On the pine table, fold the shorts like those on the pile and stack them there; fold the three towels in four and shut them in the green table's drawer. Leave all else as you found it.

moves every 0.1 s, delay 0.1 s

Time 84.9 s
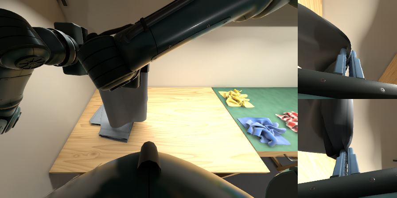C545 R493542334513543589506410543004e555490295 L458535339513543589506410543008e392559290 E500545

hold
hold
hold
hold
hold
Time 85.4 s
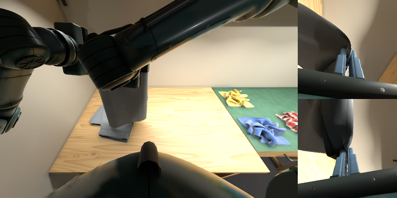C545 R493542334513543589506410543004e555490295 L458535339513543589506410543008e392559290 E500545

hold
hold
hold
hold
hold
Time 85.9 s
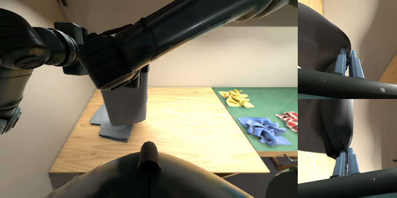C545 R493542334513543589506410543004e555490295 L458535339513543589506410543008e392559290 E500545

hold
hold
hold
hold
hold
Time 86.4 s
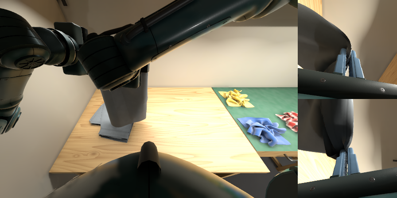C545 R493542334513543589506410543004e555490295 L458535339513543589506410543008e392559290 E500545

hold
R503500500 L501499501 B500499501
R504500501500501500500 L502499502501501500500 B499499504
R506500502 L505499504501502500500 B499499507
R508500502500502499500 L506499504500502499500 B498499510
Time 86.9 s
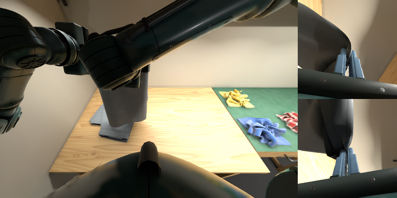C545 R493542335513543589507410543004e555490295 L459535340514543589507410543008e392559290 E500545

R509501503500503499500 L508499506500502499500 B498498512
R511500503500504499500 L510499507500503500500 B498498515
R513500503500504500500 L512499507501503500500 B497498517
R514500503500504500500 L513500508501503500500 B497498518
R515500503500504499500 L514499508500504500500 B497497520
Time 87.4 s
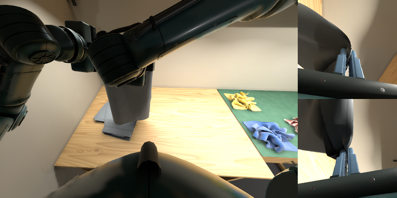C545 R499542336518544588510410542004e558491296 L464535343519543588509410542008e396559292 E500545

R516500504500505499500 L515499509500504500500 B497497521
R516501503500505499500 L516500509501504499500 B496497522
R516501502500505499500 L516499508501504499500 B496497522
R516500502500505500500 L516499507500504500500 B496496522
R516500502500505500500 L516499508500504500500 B496497521
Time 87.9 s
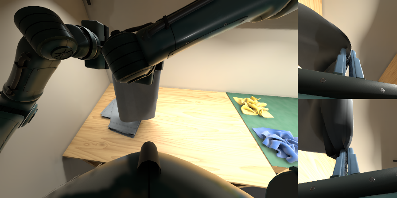C545 R507542338526543586513410541004e563491296 L473535348526543586512410542008e401559296 E500545

R516501502500505499500 L516499508501504500500 B497497521
R513500502500504499500 L514499506501504499500 B497497520
R512500502500504499500e506498497 L512499506500504499500 B497497518
R512500500500503499500e505497497 L512499505500503500500 B497498516
R510500500500503500500e505499498 L510499504501502500500 B498498513
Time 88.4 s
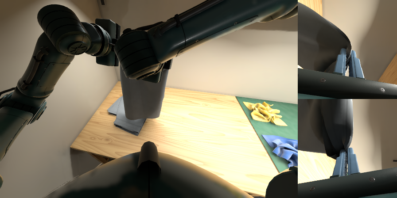C545 R514542339532543584516410540004e566490295 L481535352533544584515410541008e406559299 E500545

R508500501500503500500 L508499504501502500500 B498499511
R507500501 L506500503 B499499508
R505500500500501499500 L504499501500501499500 B499499505
B500500503
hold
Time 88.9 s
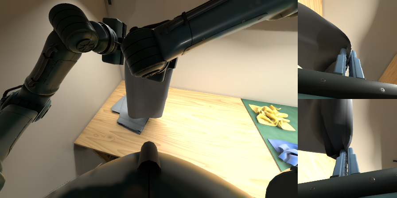C545 R517542339535543583517410540004e568490294 L485535353535543583517410540008e408559301 E500545

hold
hold
hold
R500500500500500500500 L500499500
L500500500
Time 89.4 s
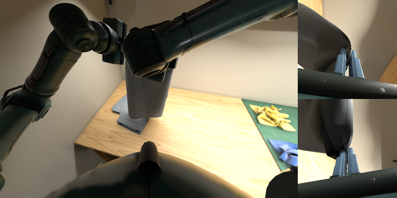C545 R517542339535543583517410540004e568490294 L485535353535543583517410540008e408559301 E500545

hold
hold
hold
hold
hold
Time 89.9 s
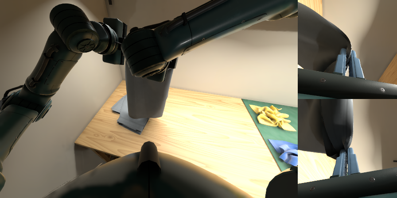C545 R517542339535543583517410540004e568490294 L485535353535543583517410540008e408559301 E500545

R501497501 L500501502500500500500
R502495503499500500500 L501503504499500500500
R503493506498500501500 L501507507498500501500
R504491507497501501500 L502508508498500501500
R503492506 L502507506
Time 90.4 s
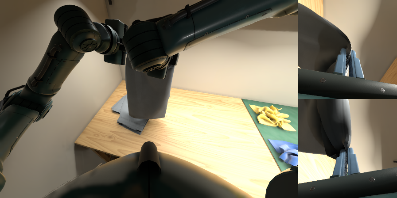C545 R518540341534546582518411542004e571490294 L485537355535546582518411542008e409560301 E500545

R502495504 L501504504499500500500
R501497501500500500500
hold
hold
hold
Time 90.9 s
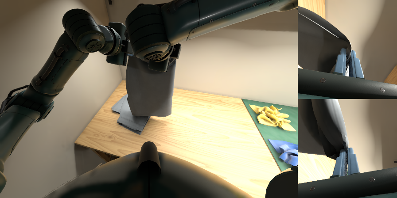C545 R519538343535547581519412543004e572490293 L486539357535547581518412543008e409560301 E500545

hold
hold
hold
R500500500
hold
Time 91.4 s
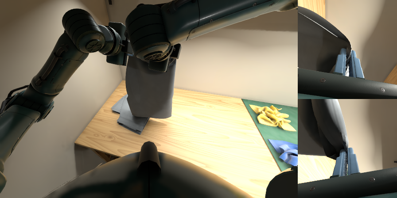C545 R519538343535547581519412543004e572490293 L486539357535547581518412543008e409560301 E500545

L500500500
hold
hold
hold
hold
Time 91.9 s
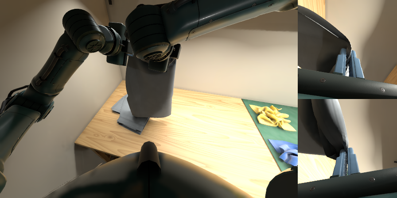C545 R519538343535547581519412543004e572490293 L486539357535547581518412543008e409560301 E500545

hold
hold
hold
hold
hold
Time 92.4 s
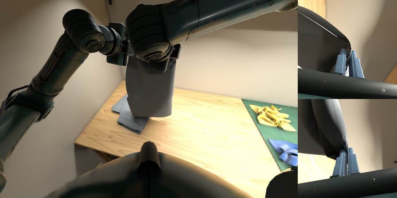C545 R519538343535547581519412543004e572490293 L486539357535547581518412543008e409560301 E500545

hold
hold
hold
hold
hold
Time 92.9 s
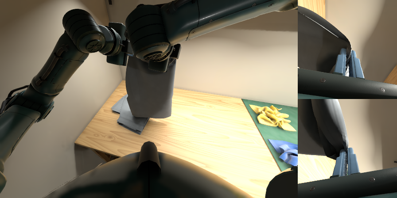C545 R519538343535547581519412543004e572490293 L486539357535547581518412543008e409560301 E500545

hold
hold
hold
hold
hold
